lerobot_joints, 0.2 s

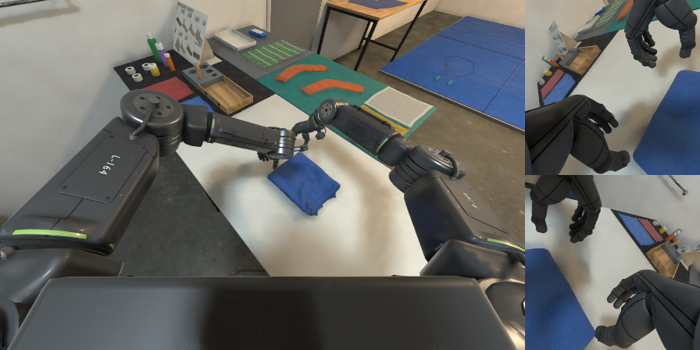R joints 65 30 -72 62 88 -57 -38, 625 -149 93, -4 -8 -100, 49 87 -9, 34, tips 13 16 104, 17 63 105, 3 63 105, -11 63 102, -23 65 92. L joints 88 3 -116 84 58 -74 114, 531 -37 92, -8 -3 -100, -93 -35 8, 34, tips 12 -16 104, 18 -63 106, 3 -63 105, -11 -64 102, -23 -65 92. Torso joints 770. Base. Head 0 57. Camera 125 -1 627, 55 0 -84, 0 -100 0
{"right_j1.pos": 65.2, "right_j2.pos": 30.3, "right_j3.pos": -72.3, "right_j4.pos": 61.8, "right_j5.pos": 87.8, "right_j6.pos": -57.1, "right_j7.pos": -37.8, "right_grip.pos": 43, "right_thumb_x.pos": 12.6, "right_thumb_y.pos": 16.0, "right_thumb_z.pos": 104.3, "right_index_x.pos": 17.5, "right_index_y.pos": 63.0, "right_index_z.pos": 105.4, "right_middle_x.pos": 3.2, "right_middle_y.pos": 63.0, "right_middle_z.pos": 105.3, "right_ring_x.pos": -11.0, "right_ring_y.pos": 63.5, "right_ring_z.pos": 102.3, "right_little_x.pos": -23.3, "right_little_y.pos": 64.7, "right_little_z.pos": 92.2, "left_j1.pos": 88.1, "left_j2.pos": 3.0, "left_j3.pos": -116.2, "left_j4.pos": 83.9, "left_j5.pos": 57.9, "left_j6.pos": -73.7, "left_j7.pos": 114.2, "left_grip.pos": 43, "left_thumb_x.pos": 12.4, "left_thumb_y.pos": -16.1, "left_thumb_z.pos": 104.2, "left_index_x.pos": 18.0, "left_index_y.pos": -63.1, "left_index_z.pos": 105.6, "left_middle_x.pos": 3.4, "left_middle_y.pos": -63.0, "left_middle_z.pos": 105.3, "left_ring_x.pos": -10.9, "left_ring_y.pos": -63.7, "left_ring_z.pos": 102.2, "left_little_x.pos": -23.2, "left_little_y.pos": -65.4, "left_little_z.pos": 92.1, "t1.pos": 769.7, "forward.pos": 0.0, "left.pos": 0.0, "turn_left.pos": 0.0, "pan.pos": -0.1, "tilt.pos": 56.7}

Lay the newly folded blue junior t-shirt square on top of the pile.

{"right_j1.pos": 64.2, "right_j2.pos": 29.5, "right_j3.pos": -73.0, "right_j4.pos": 60.3, "right_j5.pos": 87.1, "right_j6.pos": -56.4, "right_j7.pos": -38.4, "right_grip.pos": 43, "right_thumb_x.pos": 12.1, "right_thumb_y.pos": 16.5, "right_thumb_z.pos": 104.3, "right_index_x.pos": 17.4, "right_index_y.pos": 63.6, "right_index_z.pos": 105.3, "right_middle_x.pos": 3.2, "right_middle_y.pos": 63.6, "right_middle_z.pos": 105.3, "right_ring_x.pos": -11.0, "right_ring_y.pos": 63.6, "right_ring_z.pos": 102.3, "right_little_x.pos": -23.3, "right_little_y.pos": 64.9, "right_little_z.pos": 92.2, "left_j1.pos": 86.4, "left_j2.pos": 2.1, "left_j3.pos": -116.9, "left_j4.pos": 81.6, "left_j5.pos": 57.9, "left_j6.pos": -72.0, "left_j7.pos": 113.8, "left_grip.pos": 43, "left_thumb_x.pos": 12.5, "left_thumb_y.pos": -15.8, "left_thumb_z.pos": 104.2, "left_index_x.pos": 18.0, "left_index_y.pos": -63.2, "left_index_z.pos": 105.5, "left_middle_x.pos": 3.4, "left_middle_y.pos": -63.6, "left_middle_z.pos": 105.3, "left_ring_x.pos": -10.9, "left_ring_y.pos": -63.8, "left_ring_z.pos": 102.2, "left_little_x.pos": -23.1, "left_little_y.pos": -65.5, "left_little_z.pos": 92.1, "t1.pos": 770.4, "forward.pos": 0.0, "left.pos": -0.1, "turn_left.pos": 0.0, "pan.pos": -0.1, "tilt.pos": 56.7}
